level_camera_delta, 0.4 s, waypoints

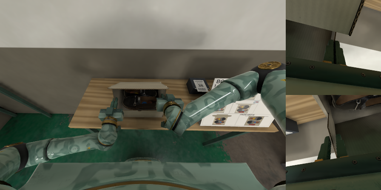R 117 414 300, 1 51 86, -100 -2 2, 14. L -157 453 301, 0 6 100, -100 2 0, 2. Base. Head 0 53. Camera 1376, 0 80 60, 100 0 0

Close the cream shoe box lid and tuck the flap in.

R498469478479488477566 L499502500498500499498 B500500500
